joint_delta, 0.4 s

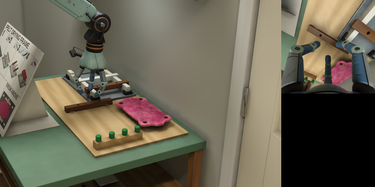R joints 3 47 76 2 59 -3, 576 -24 82, -12 3 -99, 99 -2 -12, 48, tips 0 -33 147, 28 16 147, -28 16 147. Torso joints 319. Base. Camera -69 -1434 732, 48 79 -39, 86 -51 3

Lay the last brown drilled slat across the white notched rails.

R506486534526456650499t500501500i500500500m500500500 B500500500
